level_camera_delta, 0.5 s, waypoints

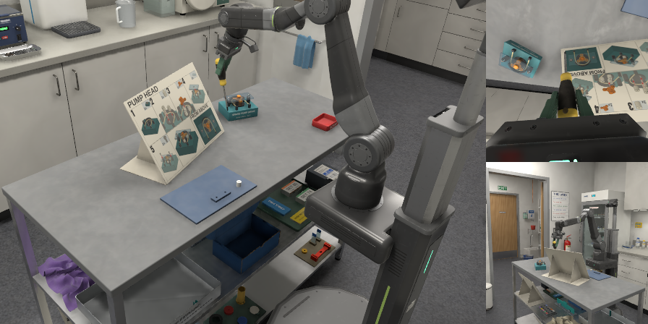R -41 629 1586, -29 95 15, -45 0 -89, 33. Base. Camera 901, 3 54 84, 100 -6 0

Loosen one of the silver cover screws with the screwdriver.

R530490590516591514468 B500500500
